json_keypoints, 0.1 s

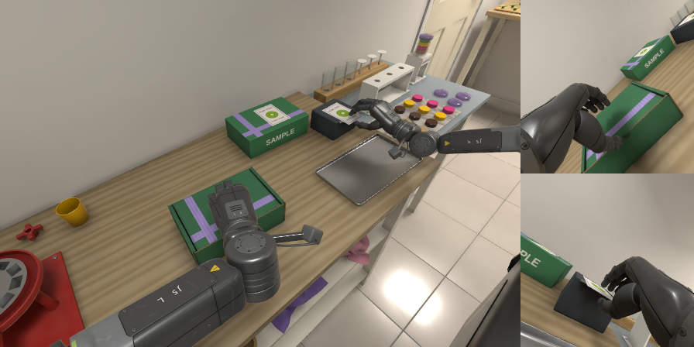R 573 -485 80, 85 0 -53, 53 -1 85, 20, tips 15 30 124, 21 64 126, 4 65 125, -13 65 122, -27 67 109. L 485 44 120, 46 -16 -87, -80 35 -49, 60, tips 15 -9 124, 21 -84 125, 4 -84 125, -12 -85 122, -28 -86 109. Base. Camera 167 219 585, 57 -43 -70, -63 -77 -4
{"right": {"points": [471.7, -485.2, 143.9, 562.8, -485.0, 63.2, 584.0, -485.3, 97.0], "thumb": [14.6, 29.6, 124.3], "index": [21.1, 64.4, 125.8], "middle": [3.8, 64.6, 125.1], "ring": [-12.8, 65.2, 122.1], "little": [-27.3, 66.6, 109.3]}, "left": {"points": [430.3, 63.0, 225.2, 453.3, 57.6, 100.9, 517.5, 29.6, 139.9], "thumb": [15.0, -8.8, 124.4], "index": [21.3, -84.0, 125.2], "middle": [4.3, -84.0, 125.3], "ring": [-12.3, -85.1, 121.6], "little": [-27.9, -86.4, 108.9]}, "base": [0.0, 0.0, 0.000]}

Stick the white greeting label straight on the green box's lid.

{"right": {"points": [471.8, -485.3, 143.6, 565.6, -485.2, 67.2, 581.4, -485.3, 92.4], "thumb": [14.6, 33.9, 124.3], "index": [21.1, 57.4, 124.8], "middle": [3.8, 59.6, 125.1], "ring": [-12.8, 59.2, 122.1], "little": [-27.3, 61.6, 109.3]}, "left": {"points": [430.3, 63.0, 225.1, 453.3, 57.5, 100.8, 517.5, 29.5, 139.8], "thumb": [15.2, -8.6, 124.4], "index": [21.2, -84.2, 125.2], "middle": [4.5, -84.4, 125.3], "ring": [-12.4, -84.9, 121.6], "little": [-27.8, -86.6, 108.9]}}
